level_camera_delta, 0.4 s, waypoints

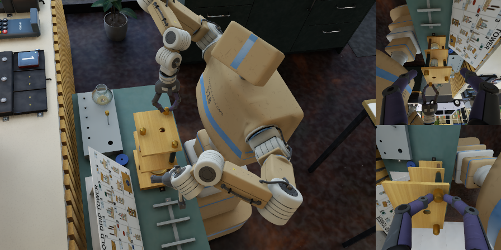R 62 1121 807, 5 98 -19, 97 -1 25, 17, tips 0 -17 145, 0 17 146. L 79 1039 490, -13 86 49, -97 0 -25, 90, tips 0 54 146, 0 -53 147. Base. Camera 1436, 11 83 55, 99 -13 0

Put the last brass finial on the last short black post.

R500498500500500500502t500498500i500502500 L500500500500500500501t500500500i500499500 B500500500
